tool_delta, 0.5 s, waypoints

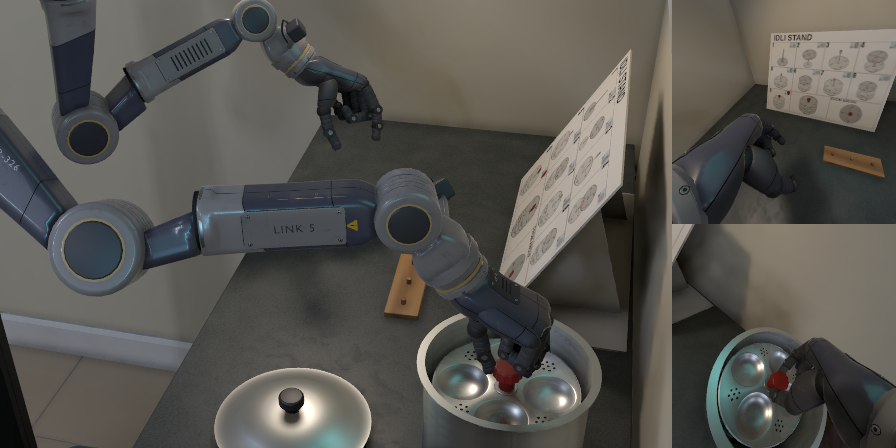R 171 719 790, 0 100 0, 99 0 -16, 13, tips 18 27 125, 18 66 126, 7 45 63, -10 43 56, -22 42 51. L 12 713 1316, 20 87 -45, -92 0 -40, 34, tips 15 -13 124, 15 -80 126, 6 -44 74, -10 -40 67, -22 -39 59. Base. Camera 884, -1 55 83, 100 3 0

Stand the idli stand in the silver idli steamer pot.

R495499507500500500487t502531488i502470487r500500500l501500500 L500500500500500500501t500500500i500500499m500500500r500500500l501500501 B500500500
